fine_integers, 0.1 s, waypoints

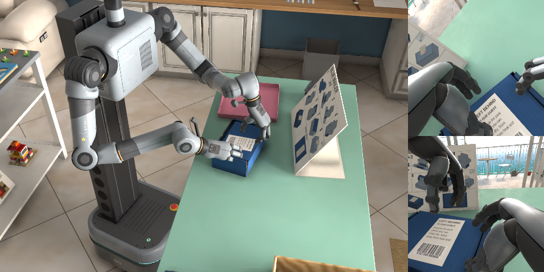R 508 8 884, 2 67 -74, 99 9 11, 56, tips 10 13 123, 27 85 124, 6 86 125, -13 40 66. L 561 98 917, -31 -2 -95, -95 0 31, 53, tips 16 -7 124, 26 -76 124, 6 -78 123, -13 -40 67. Base. Camera 1037 -1113 1985, -38 67 -64, 88 48 -2
50808,762,88394,-16912,-19344,-7718,5602,1026,1289,12322,2707,8525,12438,560,8557,12464,-1312,4035,6642,56102,9778,91748,20435,-20426,-3057,5340,1626,-714,12382,2624,-7644,12413,560,-7765,12307,-1310,-4023,6686,0,0,0

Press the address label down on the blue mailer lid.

50461,-2286,93460,-17319,-20087,-7112,5942,1615,885,12394,2741,8525,12437,560,8513,12469,-1316,4032,6634,54127,17333,96025,20483,-20949,-2048,6141,1634,-706,12381,2724,-8544,12513,560,-8565,12507,-1316,-4028,6663,0,0,0
